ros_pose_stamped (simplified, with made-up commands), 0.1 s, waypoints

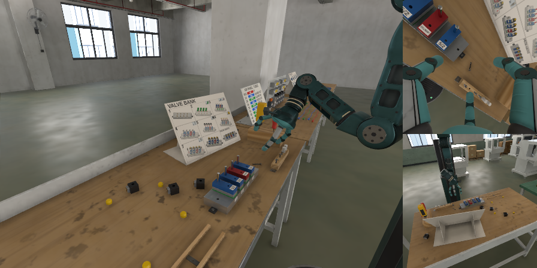R 394 -50 166, 49 -7 -87, 19 -97 18, 106, tips 0 -65 153, 51 30 153, -51 29 153. Base. Camera 224 733 493, 49 -79 -38, -85 -53 1
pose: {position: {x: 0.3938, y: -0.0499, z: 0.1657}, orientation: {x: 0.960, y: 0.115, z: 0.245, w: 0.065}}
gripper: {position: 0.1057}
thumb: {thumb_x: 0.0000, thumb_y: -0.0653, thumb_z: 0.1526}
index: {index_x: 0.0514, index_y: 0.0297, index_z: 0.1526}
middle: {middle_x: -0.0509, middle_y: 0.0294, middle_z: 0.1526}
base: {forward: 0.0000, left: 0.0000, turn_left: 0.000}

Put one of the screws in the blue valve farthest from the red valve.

pose: {position: {x: 0.3985, y: -0.0560, z: 0.1644}, orientation: {x: 0.878, y: 0.333, z: 0.288, w: 0.186}}
gripper: {position: 0.0807}
thumb: {thumb_x: 0.0000, thumb_y: -0.0549, thumb_z: 0.1526}
index: {index_x: 0.0385, index_y: 0.0220, index_z: 0.1526}
middle: {middle_x: -0.0378, middle_y: 0.0216, middle_z: 0.1515}
base: {forward: -0.0005, left: 0.0000, turn_left: 0.000}
